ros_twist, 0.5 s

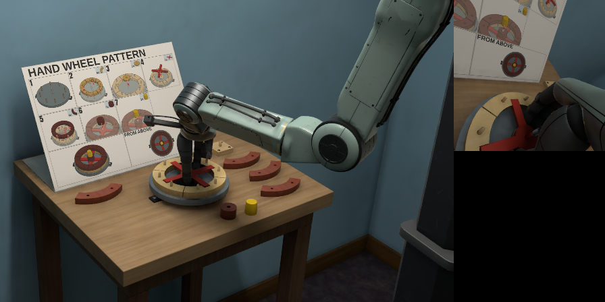R 589 146 48, 0 1 -100, 79 -61 -1, 40, tips 20 27 148, 30 86 150, 9 86 149, -13 51 67. Base. Camera -701 858 854, 75 -48 -45, -51 -86 6

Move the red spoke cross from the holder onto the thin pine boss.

twist: {linear: {x: 0.000, y: 0.000, z: -0.005}, angular: {x: 0.00, y: 0.00, z: 0.00}}
gripper: {position: 0.026}
thumb: {thumb_x: -0.003, thumb_y: -0.032, thumb_z: 0.008}
index: {index_x: 0.000, index_y: 0.014, index_z: 0.003}
middle: {middle_x: 0.001, middle_y: 0.014, middle_z: 0.005}
ring: {ring_x: 0.000, ring_y: 0.000, ring_z: 0.000}
cmd_vel: {linear: {x: 0.000, y: 0.000}, angular: {z: 0.000}}
